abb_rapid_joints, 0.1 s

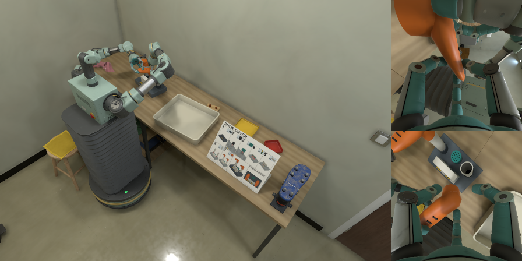R joints 116 15 -105 86 -85 73 -46, 550 42 292, 16 35 -92, 6 -94 -35, 66, tips 0 -41 147, 36 21 146, -36 21 147. L joints 75 47 -63 98 -64 80 -55, 452 74 298, -25 -90 -37, 38 -44 81, 31, tips 0 19 147, 24 -13 146, -21 -12 147. Torso joints 349. Base. Camera -509 -1236 1429, 52 40 -75, 65 -76 5
T_ROB_R: MoveAbsJ [116.0,15.4,-104.9,85.7,-85.1,72.9,-46.0], vmax, fine, tool0;
T_ROB_R: g_MoveTo 66.0;
T_ROB_R: Set_thumb [0.0,-40.8,146.5];
T_ROB_R: Set_index [35.6,20.5,146.3];
T_ROB_R: Set_middle [-35.5,20.7,146.5];
T_ROB_L: MoveAbsJ [74.6,46.7,-63.4,98.5,-64.0,80.3,-54.5], vmax, fine, tool0;
T_ROB_L: g_MoveTo 31.1;
T_ROB_L: Set_thumb [0.0,18.9,146.6];
T_ROB_L: Set_index [24.3,-13.2,145.9];
T_ROB_L: Set_middle [-20.7,-12.2,147.3];
Set_torso [349.0];
Set_base [0.0,0.0,0.0];

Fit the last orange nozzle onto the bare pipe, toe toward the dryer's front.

T_ROB_R: MoveAbsJ [114.7,16.6,-104.8,89.5,-87.0,68.8,-38.7], vmax, fine, tool0;
T_ROB_R: Set_thumb [0.0,-41.0,146.6];
T_ROB_R: Set_index [35.6,20.1,146.3];
T_ROB_R: Set_middle [-35.6,20.4,146.5];
T_ROB_L: MoveAbsJ [74.5,46.7,-63.3,98.5,-63.9,80.4,-54.7], vmax, fine, tool0;
T_ROB_L: g_MoveTo 16.3;
T_ROB_L: Set_thumb [0.0,16.8,146.3];
T_ROB_L: Set_index [23.2,-9.6,144.5];
T_ROB_L: Set_middle [-20.3,-11.8,147.1];
Set_base [0.1,0.0,0.0];
